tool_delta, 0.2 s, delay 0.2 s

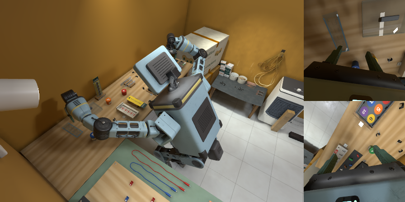R 173 821 1325, -1 100 -1, -96 -1 -28, 110. L -483 914 711, 0 100 1, 83 0 56, 72. Base. Camera 1827, 2 72 70, 100 -3 0

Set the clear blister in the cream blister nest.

R500500500 L503442535501501450500 B500500500
